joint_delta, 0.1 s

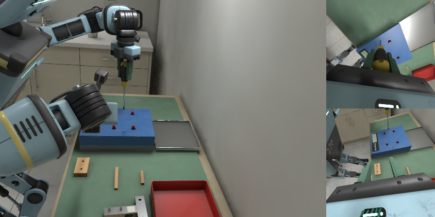R joints 105 82 -61 117 -39 71 -59, 408 -262 1037, 0 83 -56, 100 0 1, 48. L joints 140 28 -88 98 -72 97 -63, 489 99 1031, 1 -1 -100, 71 -70 1, 33. Torso joints 355. Base. Camera 463 -920 1393, 17 89 -43, 99 -14 9

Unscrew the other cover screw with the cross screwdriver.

R499499499499499499499500 L524500461505514471799468 B500500500
